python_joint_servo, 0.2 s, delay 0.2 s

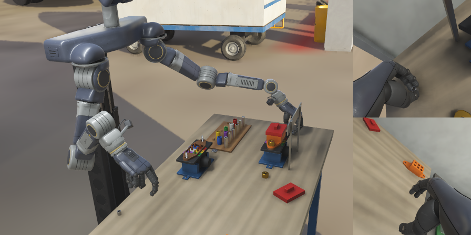R joints 90 25 -51 116 40 -95 -20, 383 -392 1007, 0 0 -100, 100 1 0, 69, tips 15 5 125, 24 88 126, 6 89 126, -10 40 66, -21 39 60. L joints 41 58 -50 31 55 -45 -24, 660 447 869, 0 0 -100, -100 -1 0, 5, tips 15 -38 124, 24 -58 126, 6 -58 125, -10 -40 64, -21 -39 57. Torso joints 667. Base. Camera 992 -1176 1668, -47 79 -40, 87 48 -7
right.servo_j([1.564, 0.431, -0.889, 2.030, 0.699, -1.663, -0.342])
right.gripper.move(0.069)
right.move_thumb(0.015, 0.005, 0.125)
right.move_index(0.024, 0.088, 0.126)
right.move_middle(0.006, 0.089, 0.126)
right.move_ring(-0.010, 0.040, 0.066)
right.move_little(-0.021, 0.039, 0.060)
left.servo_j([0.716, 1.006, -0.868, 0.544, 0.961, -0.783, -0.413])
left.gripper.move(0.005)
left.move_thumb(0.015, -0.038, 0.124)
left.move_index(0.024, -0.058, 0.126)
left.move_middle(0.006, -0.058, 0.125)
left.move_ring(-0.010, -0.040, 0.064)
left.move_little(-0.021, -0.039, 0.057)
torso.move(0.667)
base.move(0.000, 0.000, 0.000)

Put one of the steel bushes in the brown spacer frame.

right.move_index(0.024, 0.089, 0.126)
right.move_little(-0.022, 0.039, 0.060)
left.servo_j([0.832, 0.981, -0.908, 0.879, 0.834, -0.971, -0.203])
left.gripper.move(0.000)
left.move_thumb(0.015, -0.044, 0.123)
left.move_index(0.023, -0.054, 0.124)
left.move_middle(0.006, -0.054, 0.124)
left.move_ring(-0.010, -0.040, 0.059)
left.move_little(-0.020, -0.040, 0.055)
